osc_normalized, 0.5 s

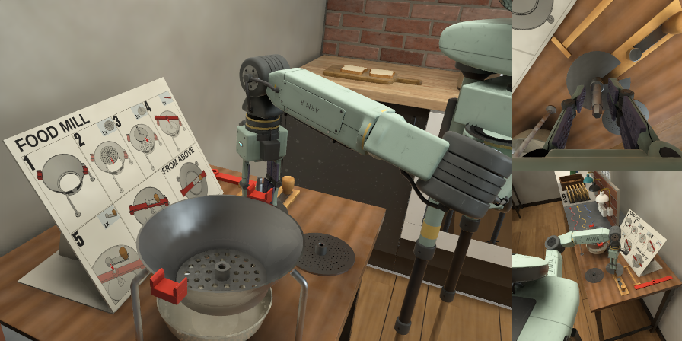R 609 -269 79, 0 0 -100, -97 24 0, 37. Base. Camera 1091 298 497, -58 -69 -44, -78 62 4

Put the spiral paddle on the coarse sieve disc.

[0.001, 0.001, -0.031, 0.004, -0.001, 0.002, 1.00, 0.000, 0.000, 0.000]
